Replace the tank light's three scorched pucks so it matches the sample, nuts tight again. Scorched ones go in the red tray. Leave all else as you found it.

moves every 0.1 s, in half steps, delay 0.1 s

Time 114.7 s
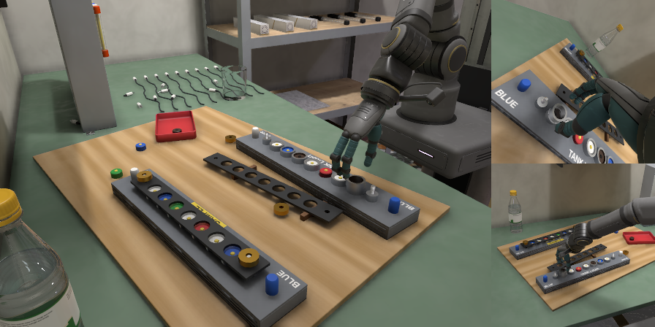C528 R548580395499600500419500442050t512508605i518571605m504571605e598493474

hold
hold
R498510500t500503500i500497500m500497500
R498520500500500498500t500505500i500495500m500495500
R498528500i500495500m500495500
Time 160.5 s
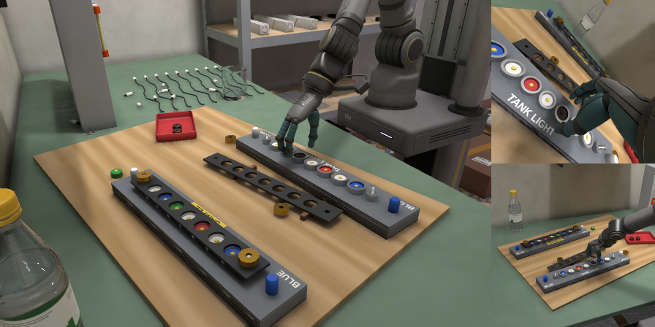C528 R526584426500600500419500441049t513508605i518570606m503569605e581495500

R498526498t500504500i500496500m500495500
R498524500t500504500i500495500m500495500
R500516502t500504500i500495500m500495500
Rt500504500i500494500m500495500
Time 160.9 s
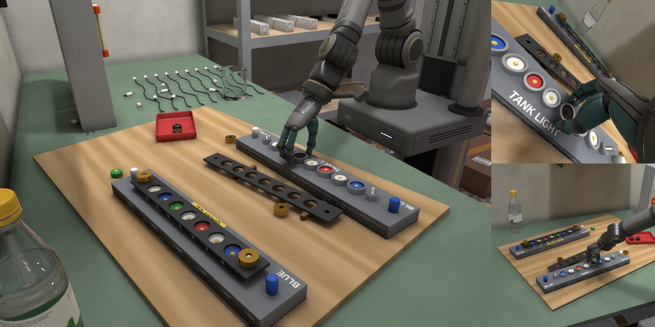C528 R526588425500600500419500441039t513513605i518565606m504563605e580496498

Rt500505500i500493500m500495500
Rt500505500i500493500m500495500
Rt500505500i500493500m500495500
Rt500502499i500497499m500499499
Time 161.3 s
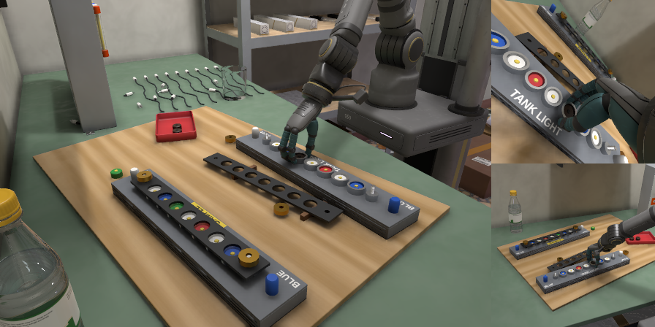C528 R526589425500600500419500441029t513517605i518558606m504558606e580496498

R498500500500500498500t500508498i500495498m500498499
Rt501514497i500493498m500497499
Rt501516497i499491498m500496499
R498496502
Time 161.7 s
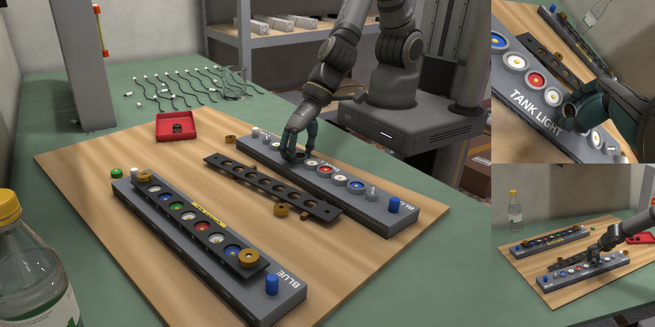C528 R526589425501600500419501441027t513518604i518557605m503558605e579496498

R498490502i499490497m500494498
R500482500
R502472496
R507466488
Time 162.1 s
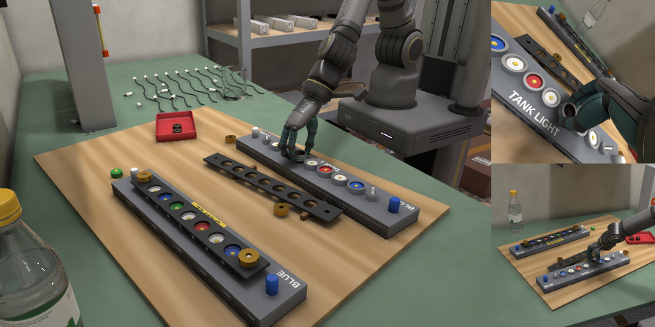C528 R526587425501600500419501441026t513518605i518557605m503557605e579496499

R522470467
R539478444
R550494429
R550506431e496516462
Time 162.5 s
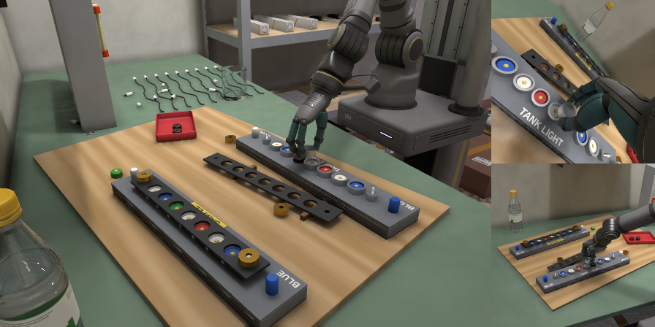C528 R531582418501600500419501441026t513518605i518557605m503557605e581496498

R535518452e492516468
R519522475498500500500
R506518492
hold
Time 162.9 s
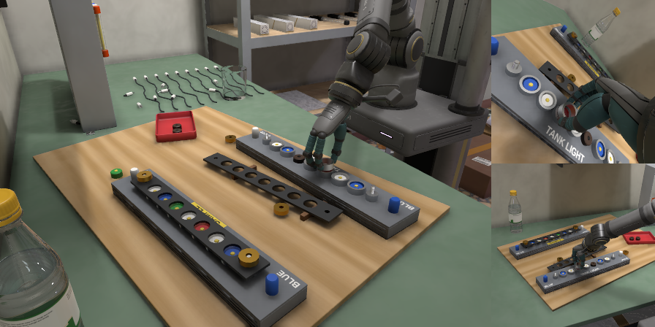C528 R537585410500600500419500441026t513518605i518557605m503557605e580498492

hold
hold
R498498502t501511498i500493499m500496499
R498496502t500504500i500498500m500499500
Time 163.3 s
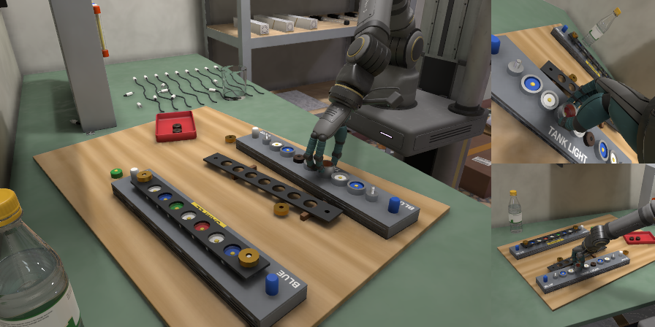C528 R537586410500600500419500441026t513518605i518557605m503557605e580499491

Rt500499500i500501500m500501500
R498494502t500499500m500501500
R498490502t500498500i500502500m500502500
R498480502t500498500i500502500m500503500
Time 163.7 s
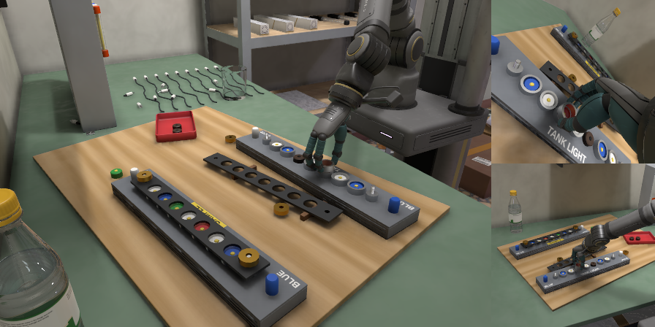C528 R537585410500600500419500441030t512516605i518558606m503559606e580498492

R496468506t500495500i500507500m500506500
R491460515i500507500m500507500
R474464538t500498500
R457476559
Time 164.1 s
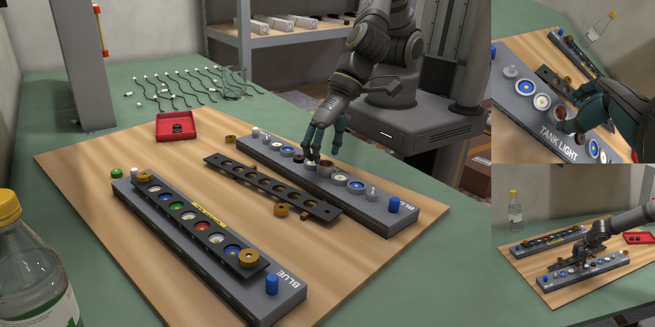C528 R536579411500600500419500441041t512512605i518565606m503565606e581497494

R450498571
R452518567
R467534548
R480538529
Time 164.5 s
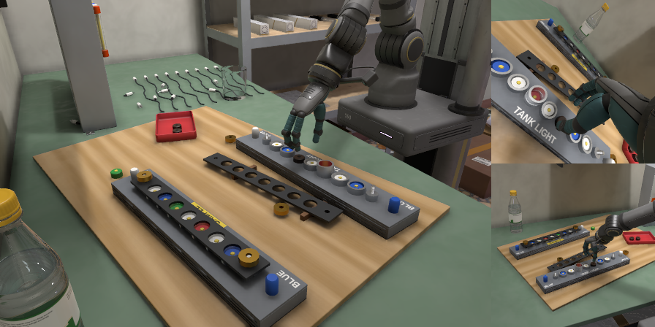C528 R528580423500600499419500441042t512512605i518566606m503567606e581494500

R493528512
hold
hold
hold
